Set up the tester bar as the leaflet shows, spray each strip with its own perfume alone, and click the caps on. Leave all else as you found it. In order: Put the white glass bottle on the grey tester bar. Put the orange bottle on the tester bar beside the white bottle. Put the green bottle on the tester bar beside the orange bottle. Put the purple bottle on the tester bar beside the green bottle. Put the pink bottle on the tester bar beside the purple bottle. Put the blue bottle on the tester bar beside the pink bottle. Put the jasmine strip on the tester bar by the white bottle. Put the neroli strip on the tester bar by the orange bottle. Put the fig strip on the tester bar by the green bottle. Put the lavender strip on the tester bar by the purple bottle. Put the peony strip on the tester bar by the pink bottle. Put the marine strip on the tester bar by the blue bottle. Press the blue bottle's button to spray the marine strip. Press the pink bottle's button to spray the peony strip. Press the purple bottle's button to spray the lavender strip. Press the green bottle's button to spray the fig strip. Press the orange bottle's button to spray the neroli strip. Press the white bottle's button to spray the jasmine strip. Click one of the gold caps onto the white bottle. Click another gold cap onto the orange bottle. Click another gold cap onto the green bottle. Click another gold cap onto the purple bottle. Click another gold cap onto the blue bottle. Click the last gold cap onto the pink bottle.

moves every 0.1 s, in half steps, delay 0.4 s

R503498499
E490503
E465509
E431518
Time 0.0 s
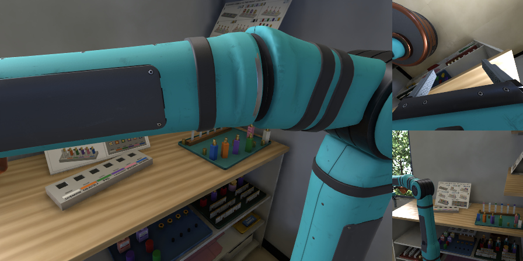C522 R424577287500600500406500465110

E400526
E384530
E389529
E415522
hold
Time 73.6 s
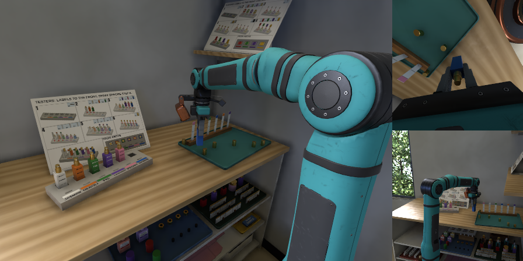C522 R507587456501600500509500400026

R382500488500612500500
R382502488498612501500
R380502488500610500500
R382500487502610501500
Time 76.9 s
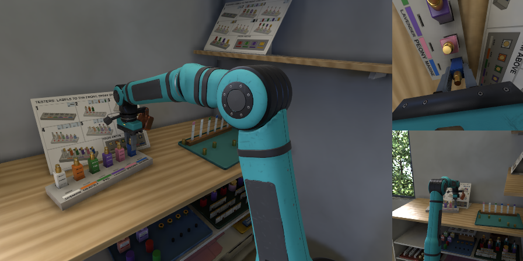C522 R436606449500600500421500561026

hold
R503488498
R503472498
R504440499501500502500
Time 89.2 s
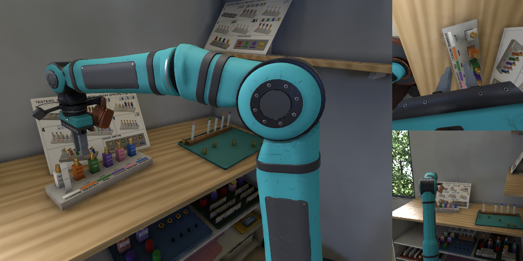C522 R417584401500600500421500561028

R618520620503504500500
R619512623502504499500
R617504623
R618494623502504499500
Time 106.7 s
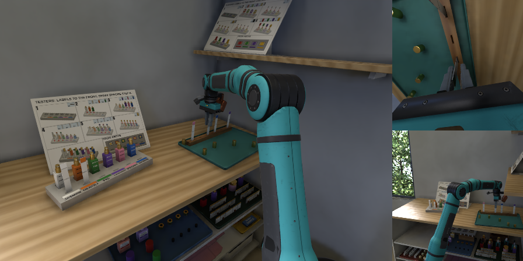C522 R523600515500600500431500572016

R500458497
R499418499
R497382494
R490356487
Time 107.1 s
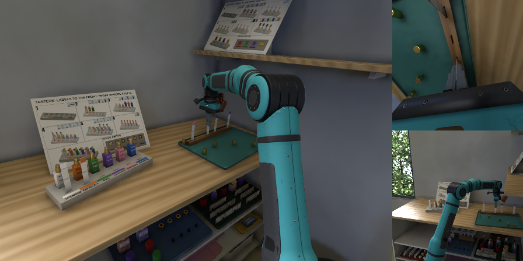C522 R523599515500600500431500572000

R480346475500498500500
R460354456
R438370435500496500500
R415400412
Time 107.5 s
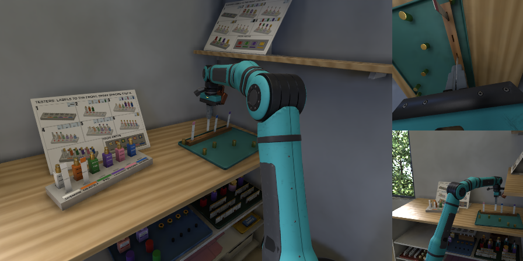C522 R522586515500600500431500572000

R401428395500496500500
R392458384499496501500
R388480380499494501500
R388500380
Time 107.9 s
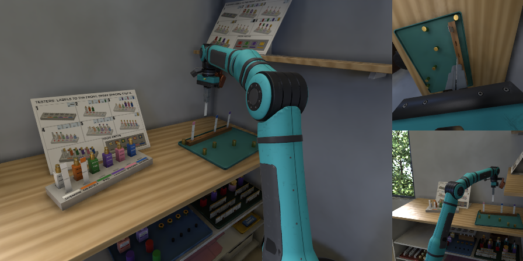C522 R516563508500600501430500571000

R387514378500494500500
R388524380
R389532379499496501500
R390536381499496501500
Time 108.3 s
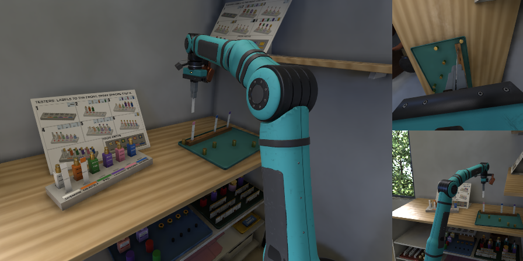C522 R496556487500600501428500569000

R390540384499496501500
R391540383499494501500
R392542382
R392540382499494501500
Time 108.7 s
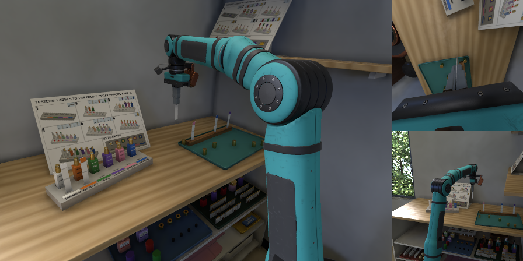C522 R479560470500600501426500568000

R392540382
R391542383500496500500
R391542383498496501500
R391542383498494501500
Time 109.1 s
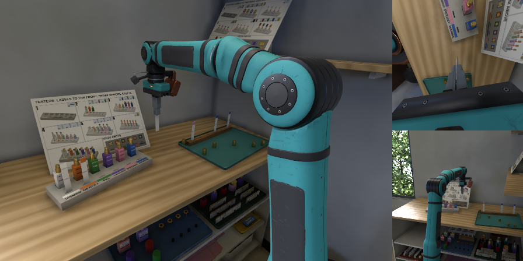C522 R461567451500600500424500565000

R391540385
R395540387500496503500
R402538394500496503500
R422532414
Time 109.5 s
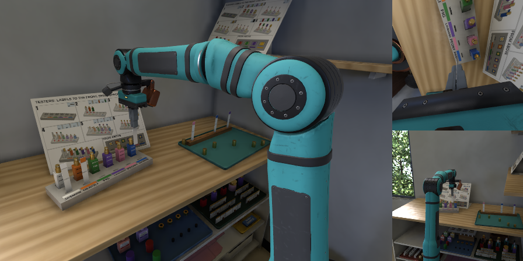C522 R441575429501600500423500563000

R446522441
R471512469498498501500
R489504486
hold
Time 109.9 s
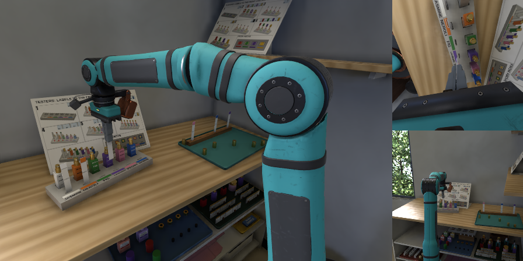C522 R426581413500600501421500562000

hold
hold
hold
hold
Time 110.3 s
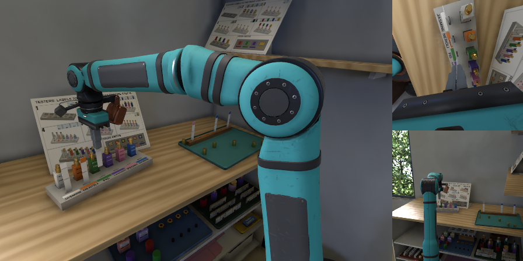C522 R420584408500600500421500561000

R503498500
R506498501
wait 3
R502496499
hold
R502498499
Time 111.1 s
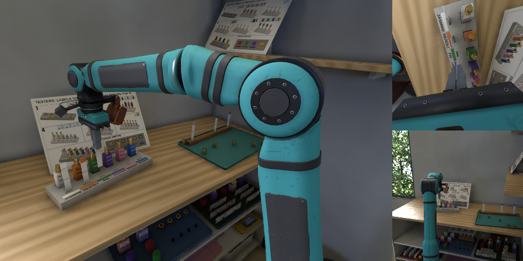C522 R420584408500600500420500561000

R502508499
R502522499
R503538498
R503550498
R503548498
R502542499
R502536499
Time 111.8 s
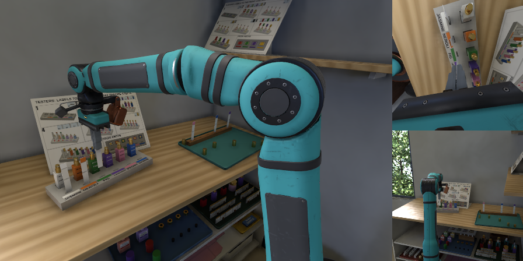C522 R420585408500600500420500561000

R502534499
R504530499
R503524500
R503512500
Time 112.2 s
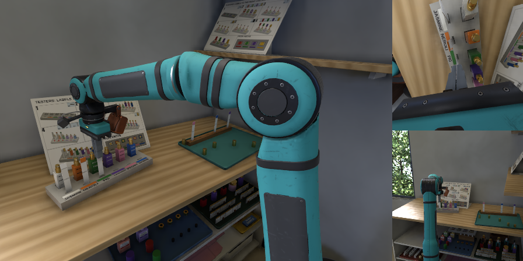C522 R420593408500600500420500561000

hold
hold
hold
R502498499502500499513
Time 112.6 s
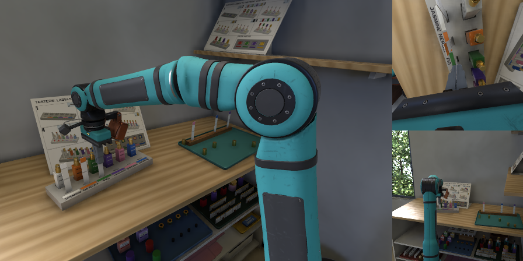C522 R420599408500600500420500561000

hold
hold
hold
R503486498
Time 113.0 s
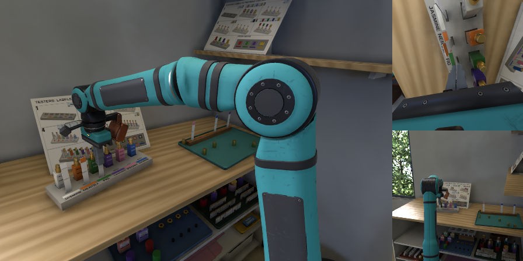C522 R420600408500600500420500561001

R503464498
R503434498
R503404500
R513400510500502500515
R528414527
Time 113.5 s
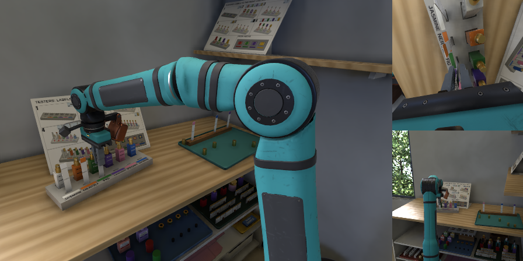C522 R420600408501600501421500561013

R552448551
R575482574498502501500
R593506595
R608522606500504500500
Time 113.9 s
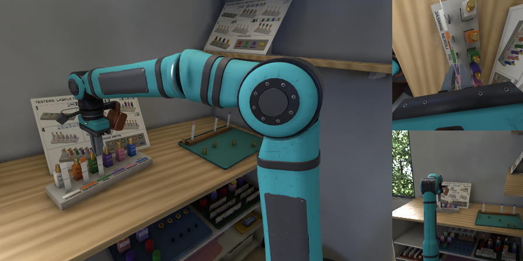C522 R421587408500600501421500561014

R613526612
R617526616502504499500
R618518618502504499500
R619512619502504499500
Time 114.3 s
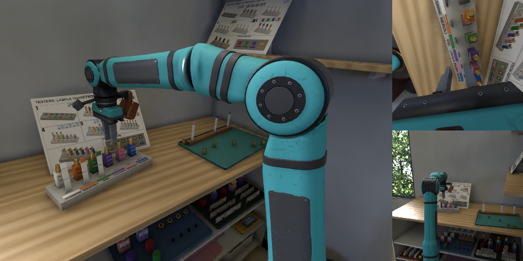C522 R431582419500600500421500562028

R620506619502504499500
R619498619
R619490617502504499500
R618482618
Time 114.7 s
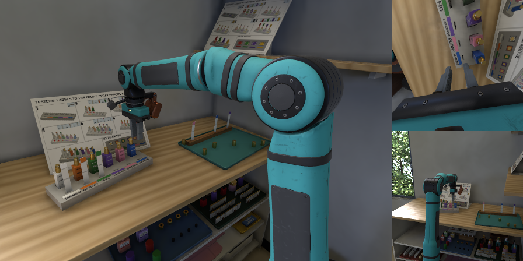C522 R449586438500600500423500563028

R618476618503504500500
R617470618502504499500
R616468619502504499500
R617470618500504500500
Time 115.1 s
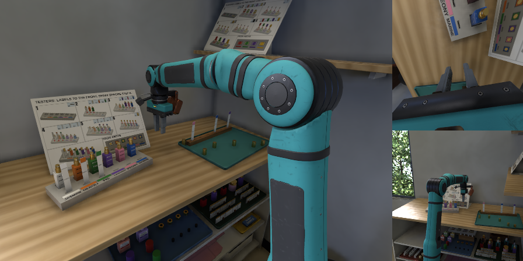C522 R468587457500600500424500565028

R618476617500504500500
R618484620
R619492619501504499500
R618496620501504499500
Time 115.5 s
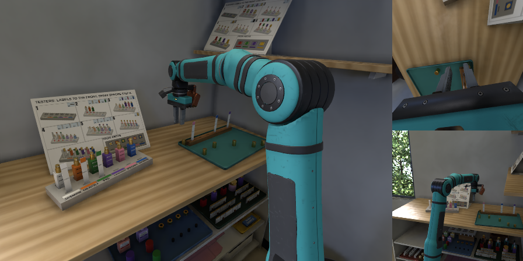C522 R490582479500600500425500567028

R614498615501504499500
R605498607501504499500
R595508597
R586522587
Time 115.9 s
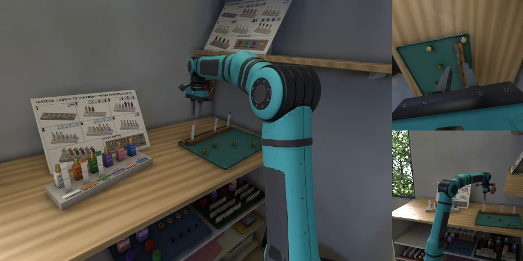C522 R507580497500600499427500568028

R586528586501502499500
R593522596501504499500
R605510605
R608502610500504500500
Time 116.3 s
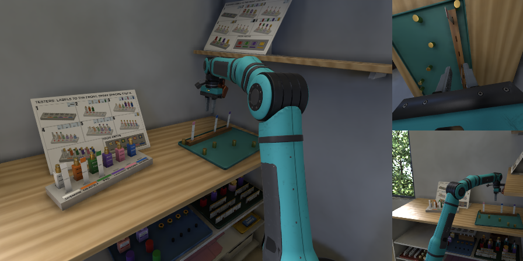C522 R525580515500600500428500570028

R598498598
R578500578
R551500551501502499500
hold
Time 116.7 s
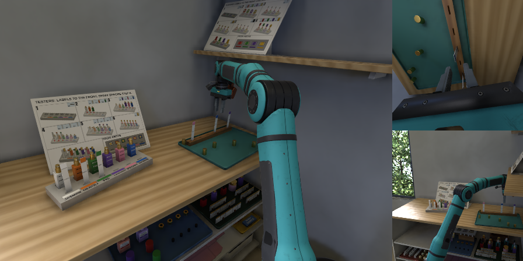C522 R540584531500600500429500571028

hold
R501496499
hold
hold
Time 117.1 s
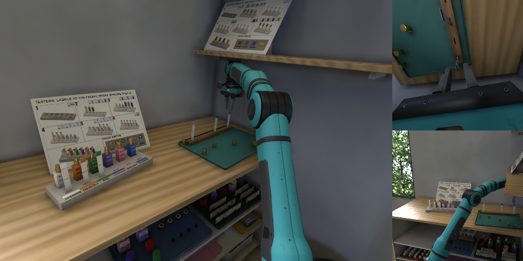C522 R554584546500600500430500572028

hold
hold
R497496497
R496496496
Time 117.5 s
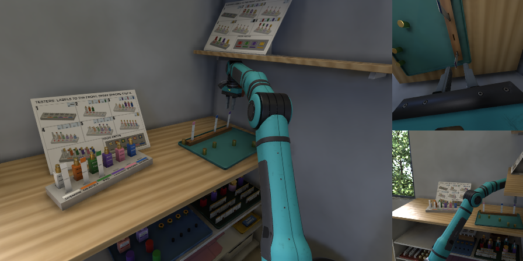C522 R555584547500600500431500572028

hold
R496496496
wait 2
R499510499
R499526499
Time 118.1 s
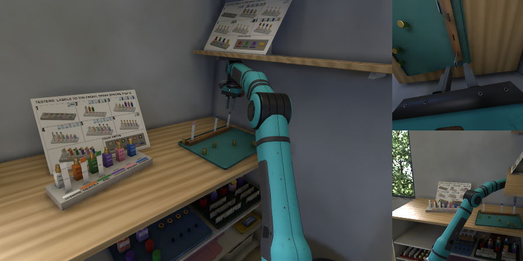C522 R555584547500600500431500572028

R499556499
R500574497
R500572497
R500556497501500501488
R499532499
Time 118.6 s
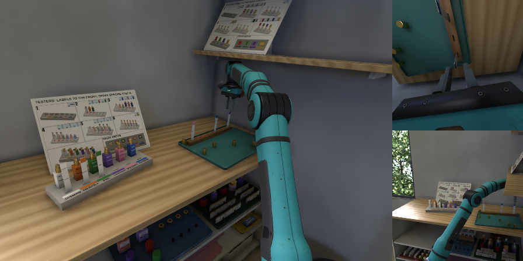C522 R555586547500600500430500572028

hold
hold
R500498497500500500484
hold
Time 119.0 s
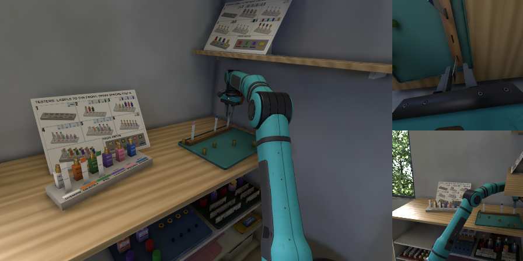C522 R555598547500600500430500572016

R500494497
R499476499
R499452499
R499426499
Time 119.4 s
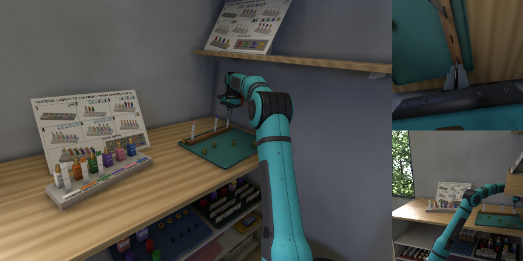C522 R555600547500600500430499572000

R497412494
R493424485
R482448466500498500500
R465472438
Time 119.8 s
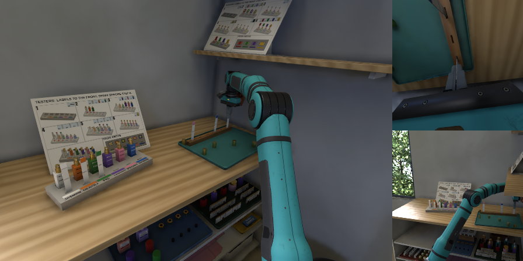C522 R555596547500600500430500572000

R446488409
R432492383500496500500
R421494369
R417490376500496500500
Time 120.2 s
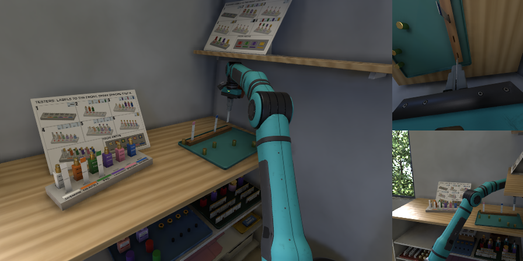C522 R554585545500600500430500572000

R414484391
R419478409500498500500
R422476417
R414480411500496500500
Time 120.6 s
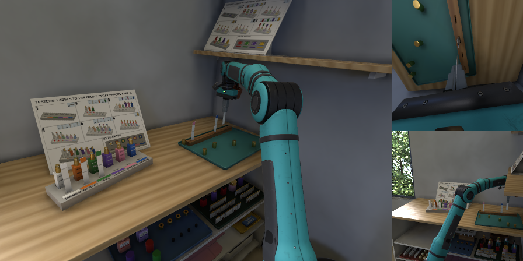C522 R544584529500600500429500570000

R401488401
R390496392499496501500
R386498388499496501500
R383498387499496501500
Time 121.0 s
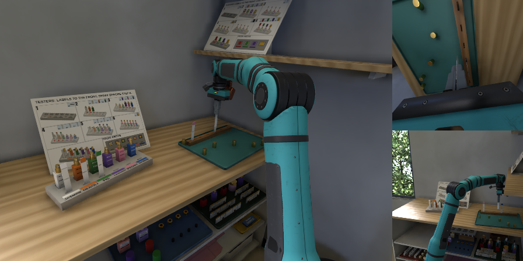C522 R531582512500600501428500570000

R383496388500496500500
R382496389500496500500
R381494389500496500500
R380494390499496501500
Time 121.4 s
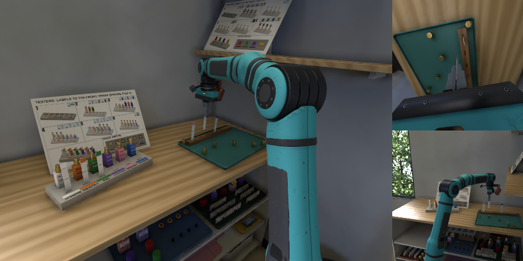C522 R514581496500600500427500568000

R379492391499496501500
R381494391498496501500
R380492392
R381494391500496503500
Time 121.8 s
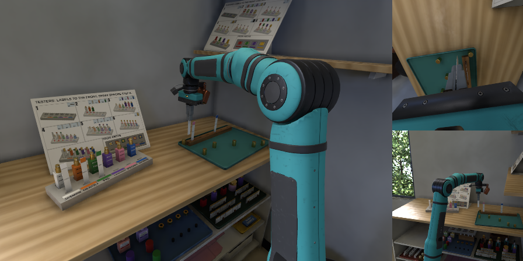C522 R494580478501600501425500566000

R380494392500496503500
R380494392
R381494391498496501500
R380494391498496501500
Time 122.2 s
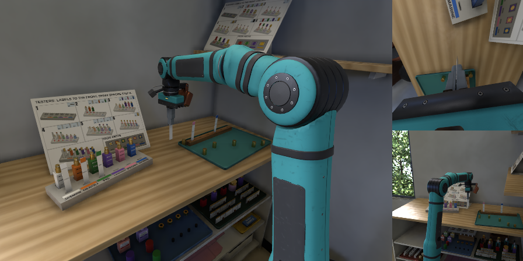C522 R475580460501600500424500565000

R382496393498496501500
R387500398498496501500
R398508407
R422518429
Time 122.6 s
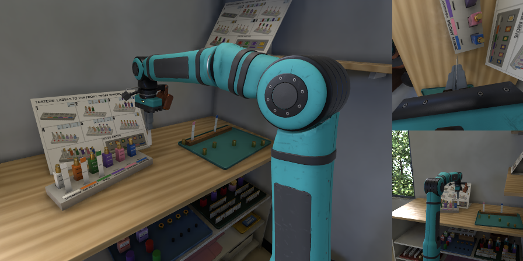C522 R455579442500600501422500563000

R448526452498498501500
R474522477
R490512490
hold
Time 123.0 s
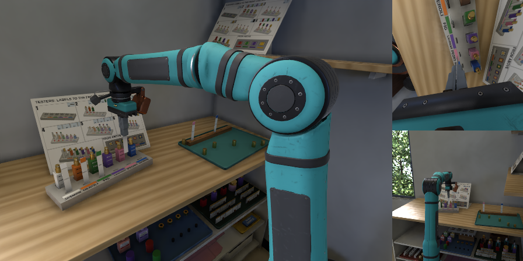C522 R436580425500600500421500561000

R502498499
hold
hold
hold
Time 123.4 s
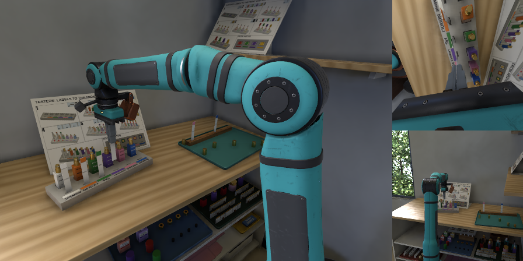C522 R429584419500600500420500561000

hold
R506498501
hold
hold
R504496499
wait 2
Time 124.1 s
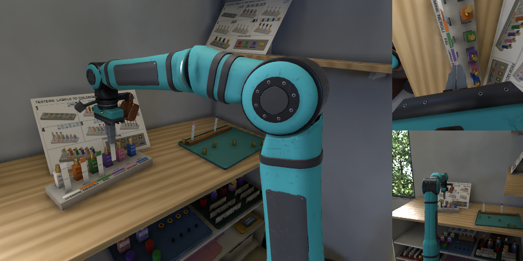C522 R429584419500600500420500561000

R503508498
R503522498
R503540498
R504552499
R503550500503500500500
R503542500
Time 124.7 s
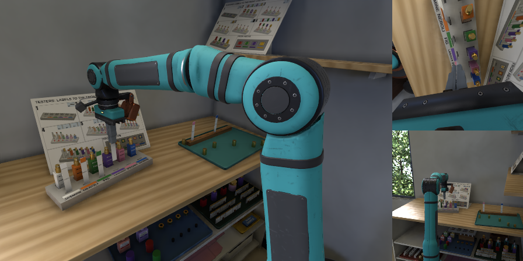C522 R429584419500600500420500561000

R502534499
R503532498
R502530499
R502524499
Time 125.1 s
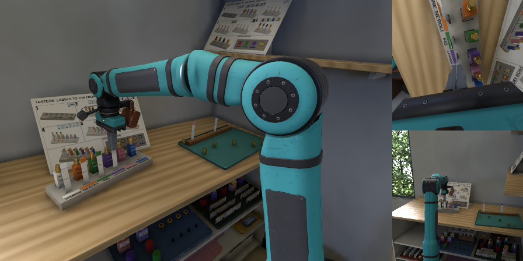C522 R429593419500600500420500561000

R502514499
hold
hold
R503500500500500500513
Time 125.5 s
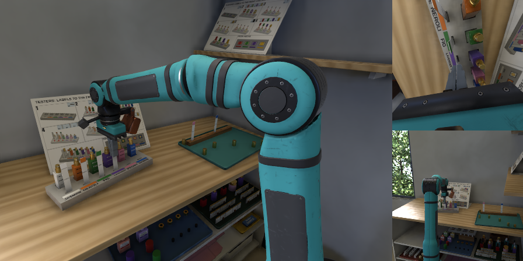C522 R429598419500600501420500561000

hold
hold
R503496498
R503492498
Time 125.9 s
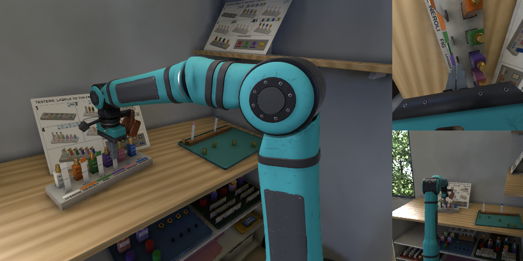C522 R429600419500600501420499561000

R503478498
R502456499
R502416499
R505384504498500501515
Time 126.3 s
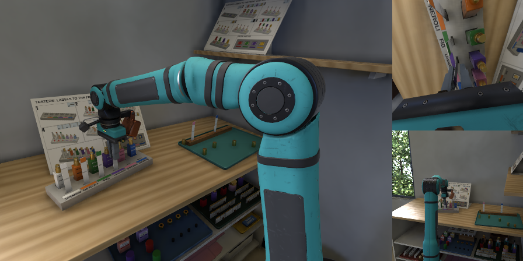C522 R429600419500600501420500561013

R524370522498502501500
R548384546
R577424577500504500500
R599464598500506500500
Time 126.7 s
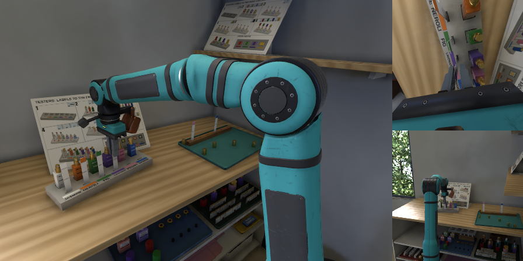C522 R429592419500600501420500561013

R611492614500508500500
R617504619
R618506620502506499500
R621506621502506499500
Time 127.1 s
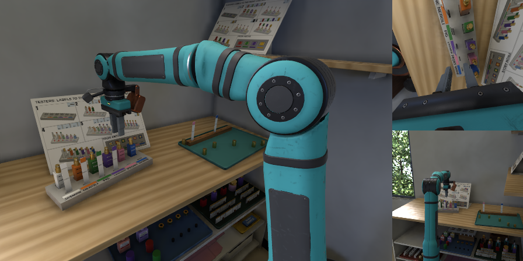C522 R435576425499600500421499561028

R622506620502508499500
R621506620502508499500
R618506620502508499500
R618504620501506499500
